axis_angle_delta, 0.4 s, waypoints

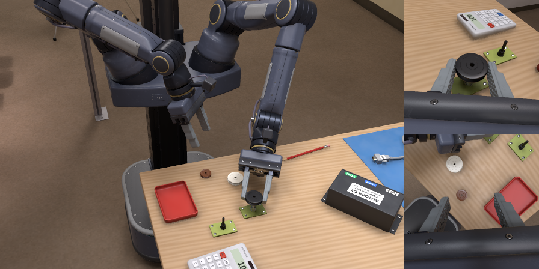R 540 -39 173, 22 28 -93, 78 -62 0, 64. L 680 67 50, 79 -46 -40, -49 -87 2, 44. Camera 1400 -280 867, -76 22 -61, 28 96 0

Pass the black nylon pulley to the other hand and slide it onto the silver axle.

right position: 0.0 0.0 0.0
left position: 0.1 0.0 -0.2; rotation: -0.08 -0.99 -0.08 0.3; gripper: 3.4
